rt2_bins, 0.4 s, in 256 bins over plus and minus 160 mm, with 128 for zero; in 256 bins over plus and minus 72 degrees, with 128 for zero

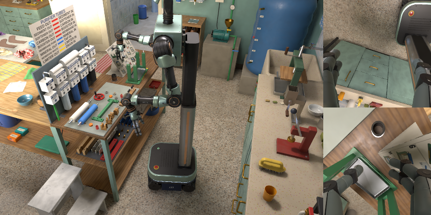R 506 -463 199, 6 6 -100, 62 -78 -1, 47, tips 0 -34 146, 12 30 146, -12 29 147. L 223 313 77, -36 17 -92, -5 -99 -16, 126, tips 0 75 145, 12 -74 147, -12 -74 147. Base. Camera -21 1603 1293, 6 -78 -62, -100 -7 -1

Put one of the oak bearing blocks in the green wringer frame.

0 128 126 127 128 128 128 165 128 128 128 128 130 128 128 130 128 128 126 128 128 128 128 0 128 128 128 128 128 128 128 128 128 125 147 132
